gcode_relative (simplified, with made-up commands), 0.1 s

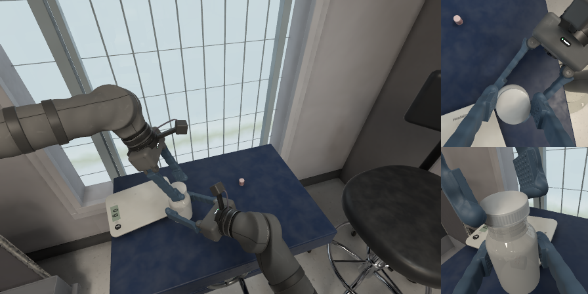R 503 -37 887, 73 60 -31, 64 -77 1, 54. L 499 -43 969, -12 -35 -93, -94 33 0, 46. Camera 100 -26 1435, 72 -24 -65, -31 -95 0

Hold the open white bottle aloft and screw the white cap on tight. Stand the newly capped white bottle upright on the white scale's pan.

T1 G91 G1 X0.0 Y0.0 Z0.0 A0.0 B0.0 C0.0 S47.9
T2 G91 G1 X0.1 Y0.0 Z-3.3 A0.0 B0.0 C0.0 S41.2
